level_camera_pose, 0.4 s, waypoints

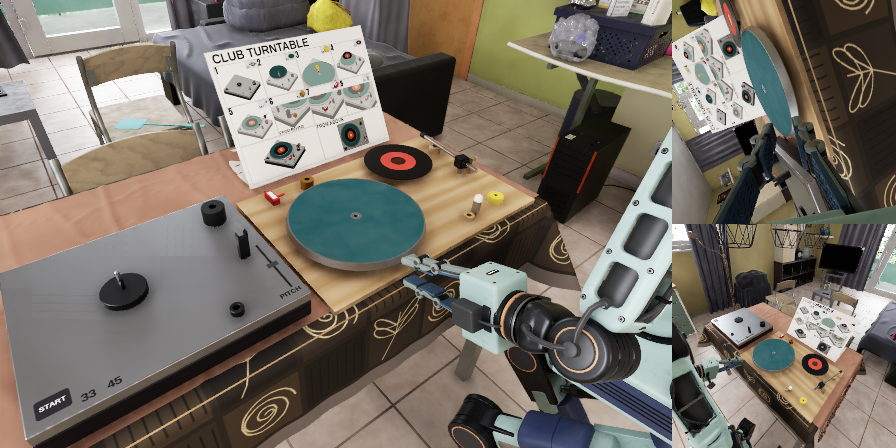R 138 486 481, -49 40 78, 14 91 -38, 25. Base. Camera 583, 1 63 78, 100 -2 0
R535622370451540578514591462025 B500500500

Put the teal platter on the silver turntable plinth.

R538630376451535580517594470025
